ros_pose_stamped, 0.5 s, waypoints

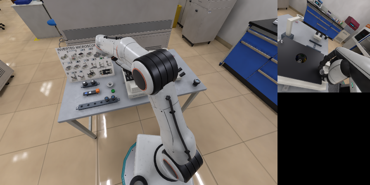R 566 267 889, 0 0 -100, 8 -100 0, 0, tips 6 50 176, 39 78 178, 9 64 98, -14 59 88, -31 58 80. Base. Camera 15 164 1434, 59 5 -80, 9 -100 0
pose: {position: {x: 0.5660, y: 0.2671, z: 0.8892}, orientation: {x: -0.999, y: -0.038, z: -0.002, w: 0.001}}
gripper: {position: 0.0000}
thumb: {thumb_x: 0.0056, thumb_y: 0.0504, thumb_z: 0.1764}
index: {index_x: 0.0385, index_y: 0.0777, index_z: 0.1780}
middle: {middle_x: 0.0095, middle_y: 0.0636, middle_z: 0.0983}
ring: {ring_x: -0.0136, ring_y: 0.0593, ring_z: 0.0879}
little: {little_x: -0.0306, little_y: 0.0580, little_z: 0.0796}
base: {forward: 0.0000, left: 0.0000, turn_left: 0.000}

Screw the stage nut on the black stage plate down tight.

pose: {position: {x: 0.5662, y: 0.2669, z: 0.8892}, orientation: {x: -0.999, y: -0.038, z: -0.002, w: 0.000}}
thumb: {thumb_x: 0.0167, thumb_y: 0.0511, thumb_z: 0.1755}
index: {index_x: 0.0307, index_y: 0.0778, index_z: 0.1762}
middle: {middle_x: 0.0095, middle_y: 0.0635, middle_z: 0.0975}
ring: {ring_x: -0.0137, ring_y: 0.0593, ring_z: 0.0879}
little: {little_x: -0.0302, little_y: 0.0581, little_z: 0.0797}
